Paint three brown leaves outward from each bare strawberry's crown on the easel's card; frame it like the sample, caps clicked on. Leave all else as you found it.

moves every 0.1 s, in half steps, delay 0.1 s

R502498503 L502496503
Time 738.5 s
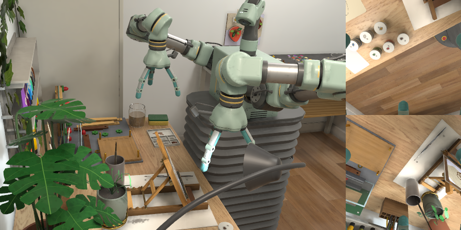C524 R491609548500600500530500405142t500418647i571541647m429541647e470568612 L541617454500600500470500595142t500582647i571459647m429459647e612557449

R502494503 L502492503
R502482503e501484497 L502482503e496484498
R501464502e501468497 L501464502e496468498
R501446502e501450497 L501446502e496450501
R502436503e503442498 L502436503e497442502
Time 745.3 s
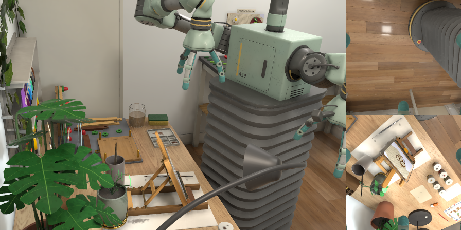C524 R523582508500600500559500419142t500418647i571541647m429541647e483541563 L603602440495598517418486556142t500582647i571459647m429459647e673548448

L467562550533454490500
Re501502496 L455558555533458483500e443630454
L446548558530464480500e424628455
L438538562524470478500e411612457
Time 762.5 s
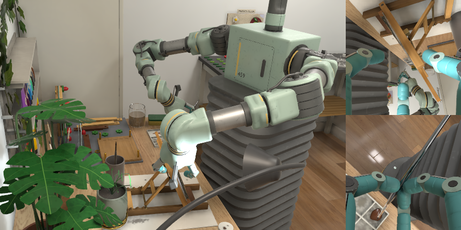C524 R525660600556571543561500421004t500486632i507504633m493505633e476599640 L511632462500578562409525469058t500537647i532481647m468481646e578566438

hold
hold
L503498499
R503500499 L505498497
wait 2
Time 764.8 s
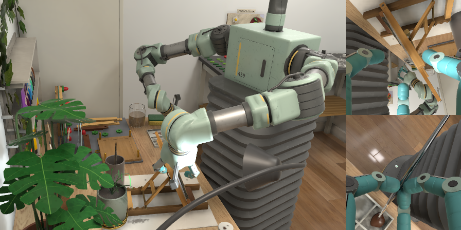C524 R525670600556571543561500421004t500486632i507504633m493505633e477604639 L511632461500578562408525469058t500537647i532481647m468481646e578566438

R505408485497498503500e483458494
R507416466491498508500e480464477
R510440436484494516500
R514462406478492522500
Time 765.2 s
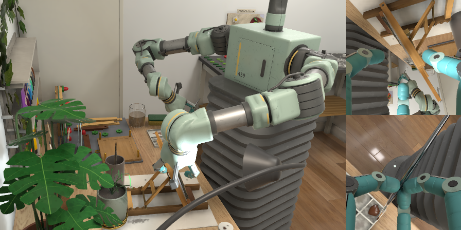C524 R525656598554573542561500421004t500486632i507504633m493505633e475597639 L511632461500578562408525469058t500537647i532481647m468481646e578566438

R515482381472490527500
R516490371469490530500
R517496369469490532500
R517496369468490534500
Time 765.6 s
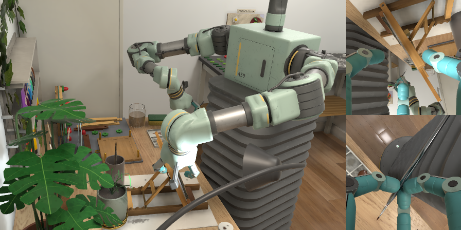C524 R527651579540586533566498425004t500486632i507504633m493505633e470598621 L511632461500578562408525469058t500537647i532481647m468481646e578566438

R517496369466490533500
R517496369466490533500
R517496369467490531500
R517498369469490532500
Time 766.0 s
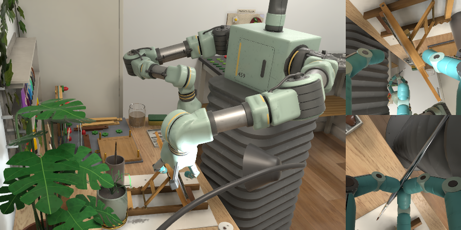C524 R529651555520597517571497430004t500486632i507504633m493505633e470599596 L511632461500578562408525469058t500537647i532481647m468481646e578566438

R516498371469490532500
R513500374469490532500
R508502385475492526500
R498506396482494517500
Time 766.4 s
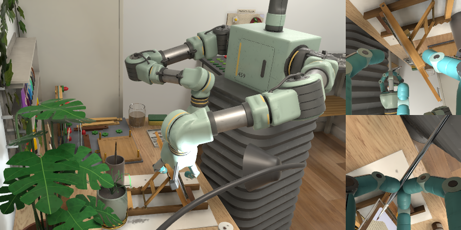C524 R531652531501600499576499434004t500486632i507504633m493505633e475596573 L511632461500578562408525469058t500537647i532481647m468481646e578566438

R489508410
R483510423495498503500
R487508450
hold
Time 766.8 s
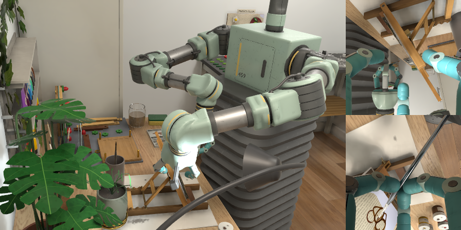C524 R530653514493599491577500437004t500486632i507504633m493505633e479594563 L511632461500578562408525469058t500537647i532481647m468481646e578566438

hold
R501496504
hold
hold
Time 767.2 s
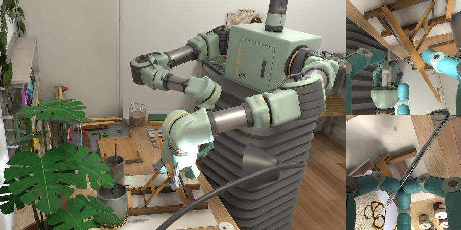C524 R529654510493599491578499437004t500486632i507504633m493505633e480594562 L511632461500578562408525469058t500537647i532481647m468481646e579566438

hold
R499498504
hold
hold
hold
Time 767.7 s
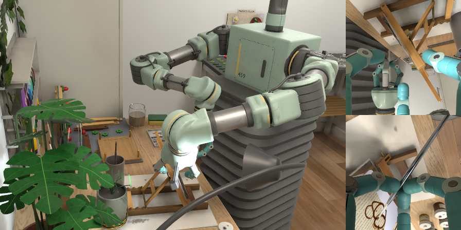C524 R528654510493599491578499437004t500486632i507504633m493505633e480594562 L511632461500578562408525469058t500537647i532481647m468481646e579566438

R484502503503500499500
R470506503503498497500
R463508503
R474506502
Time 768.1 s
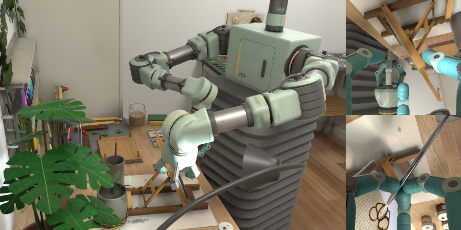C524 R525655511494600492578500437004t500486632i507504633m493505633e479594563 L511632461500578562408525469058t500537647i532481647m468481646e578566438

R484500503
R494494506
R495490509
R496490511
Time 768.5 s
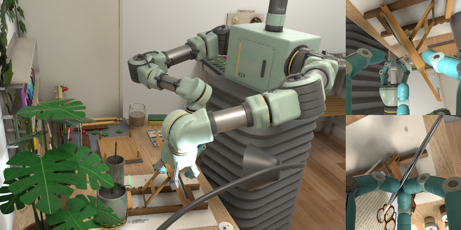C524 R522655511495600492578499438004t500486632i507504633m494505633e478595566 L511632461500578562408525469058t500537647i532481647m468481646e578566438

R503490511
R510492507
R516498495
R516506484
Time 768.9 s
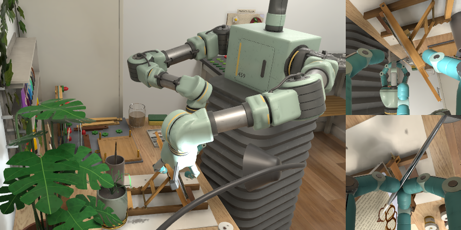C524 R523654512495600492578499437004t500486632i507504633m494505633e477594567 L511632461500578562408525469058t500537647i532481647m468481646e579566438

R505510485
R495508490
R490500499
R491492501
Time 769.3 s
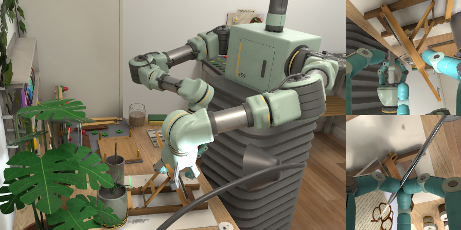C524 R524656509495600492578499438004t500486632i507504633m494505633e479595565 L511632461500578562408525469058t500537647i532481647m468481646e578566438

R494486504
R496486505
R502486507
R509490505
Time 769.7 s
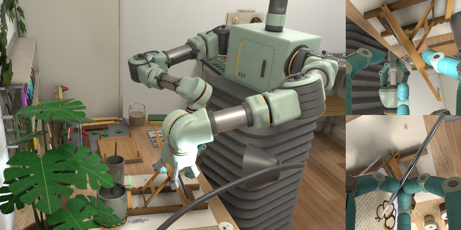C524 R522654510495600492578499438004t500486632i507504633m494505633e478594565 L511632461500578562408525469058t500537647i532481647m468481646e578566438

R516502501
R516514497
R506518496
R495512496
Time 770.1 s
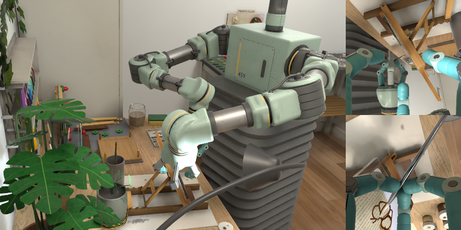C524 R525655509495600492578499438004t500486632i507504633m494505633e479594564 L511632461500578562408525469058t500537647i532481647m468481646e579566438

R491502495
R496496494
R499492491
R503494490
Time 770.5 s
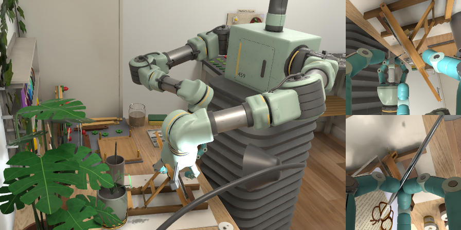C524 R523656508495600492578499438004t500486632i507504633m494505633e479595564 L511632461500578562408525469058t500537647i532481647m468481646e579566438

R508492494
R515496500
R519512506
R520530509
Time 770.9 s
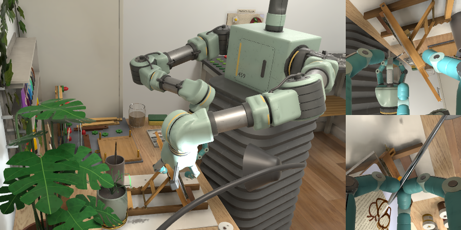C524 R525655507495600492578499438004t500486632i507504633m494505633e480595562 L511632461500578562408525469058t500537647i532481647m468481646e579566438

R510532507
R497520503
R489504501
R491494501
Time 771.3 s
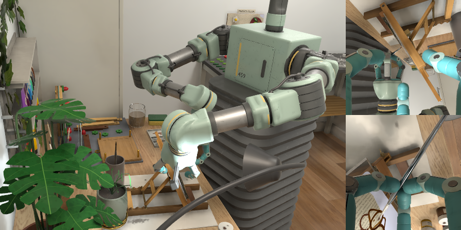C524 R526660507495600492578499438004t500486632i507504633m494505633e481598562 L511632461500578562408525469058t500537647i532481647m468481646e578566438

R495488503
R496486505
R503486505e496486499
R511490506
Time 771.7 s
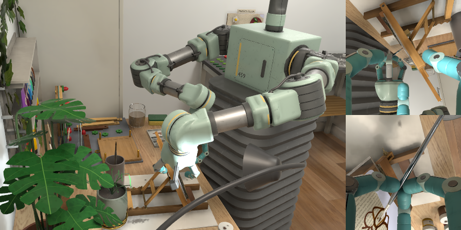C524 R525659507495600492578499438004t500486632i507504633m494505633e480597563 L511632461500578562408525469058t500537647i532481647m468481646e578566438

R515502505
R515514505
R503518503
R493512502
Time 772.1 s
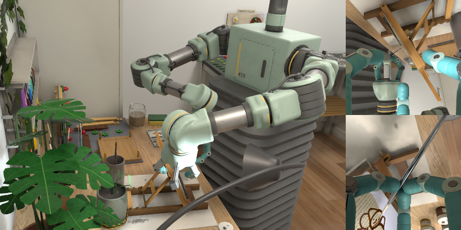C524 R527660508495600492578499438004t500486632i507504633m494505633e481597562 L511632461500578562408525469058t500537647i532481647m468481646e578566438

R491508503
R496506507
R502508507
R506508508
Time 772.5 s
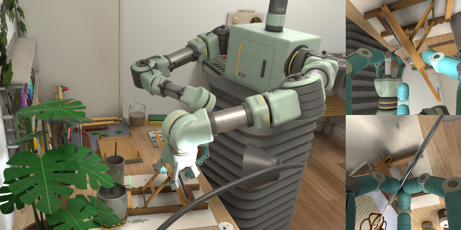C524 R526662508495600492578499438004t500486632i507504633m494505633e481598563 L511632461500578562408525469058t500537647i532481647m468481646e578566438

R510504507
R515496505
R511486499
R502480492
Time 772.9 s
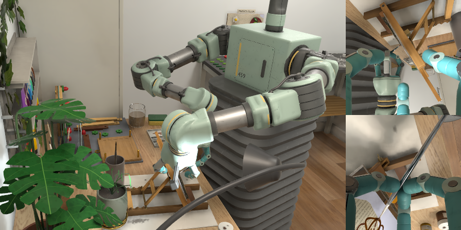C524 R528663509495600492578499438004t500486632i507504633m494505633e481599563 L511632461500578562408525469058t500537647i532481647m468481646e578566438

R492486493
R487496496
R490504497
R497506497
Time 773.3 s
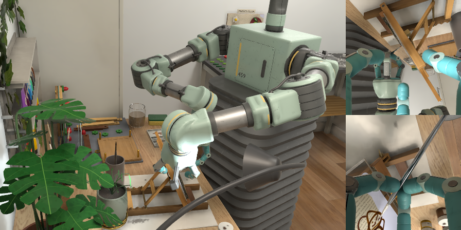C524 R526661507495600492578499438004t500486632i507504633m494505633e481598562 L511632461500578562408525469058t500537647i532481647m468481646e578566438

R505508497
R508508501
R512504502
R513498504
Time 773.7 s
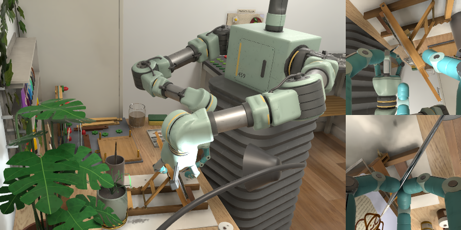C524 R527663506495600492578499438004t500486632i507504633m494505633e482599562 L511632461500578562408525469058t500537647i532481647m468481646e578566438

R511494504
hold
hold
hold
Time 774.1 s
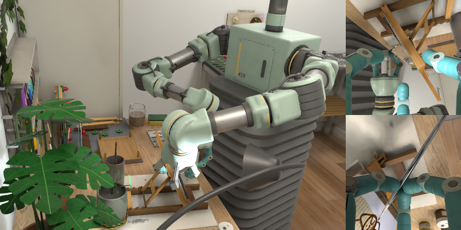C524 R529663507495600492578499438004t500486632i507504633m494505633e482599561 L511632461500578562408525469058t500537647i532481647m468481646e578566438

R512490523
R521484547
R522478581
R516476602
R506478613500502500500
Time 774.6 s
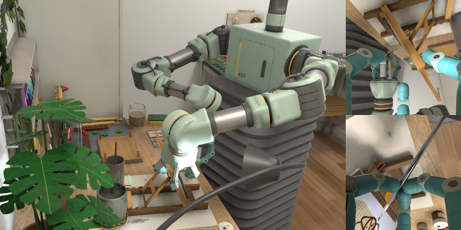C524 R531661513495600492578499438004t500486632i507504633m494505633e481599563 L511632461500578562408525469058t500537647i532481647m468481646e578566438

R497482606501506498500
R481496578499514496500
R463510543497526495500
R446522512496536492500
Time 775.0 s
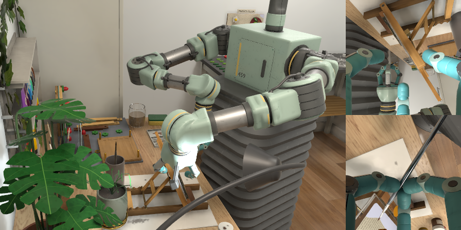C524 R531658531495600492576498435004t500486632i507504633m494505633e476599574 L511632461500578562408525469058t500537647i532481647m468481646e578566438

R435528494494542492500
R431532486495544490500
R432532484493544489500
R432532484493544489500
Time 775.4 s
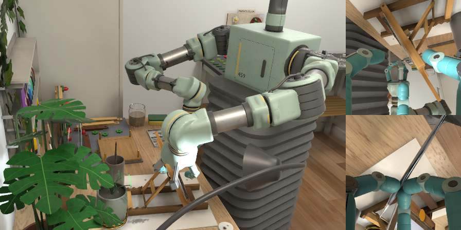C524 R520663531498599490559493419004t500486632i507504633m494505633e473604587 L511632461500578562408525469058t500537647i532481647m468481646e578566438

R433532485492542491500e504528552
R442538483494538494500e506528540
R455546483494532494500e511530525
R475558479495520496500
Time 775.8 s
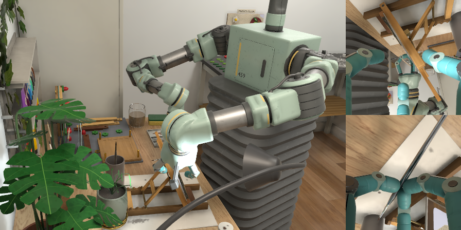C524 R509669528501599486536487407004t500486632i507504633m494505633e473609597 L511632461500578562408525469058t500537647i532481647m468481646e578566438

R490562480
R502546486
hold
R503502499
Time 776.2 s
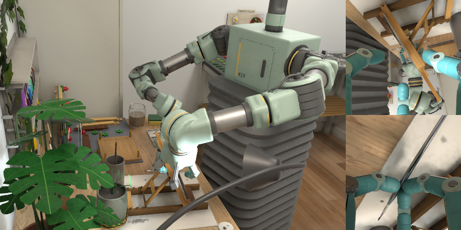C524 R505679524502599484527484405004t500486632i507504633m494505633e476616598 L511632461500578562408525469058t500537647i532481647m468481646e578566438

R502498501
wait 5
R502498501
hold
hold
R502506501
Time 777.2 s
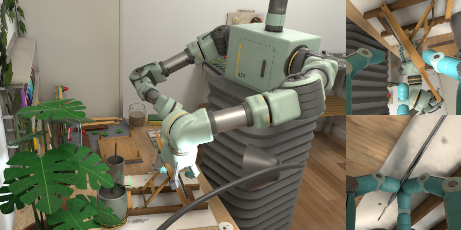C524 R506680524501599484527484405004t500486632i507504633m494505633e477616597 L511632461500578562408525469058t500537647i532481647m468481646e578566438

R501516503
R501524503
R501524503
R502524501
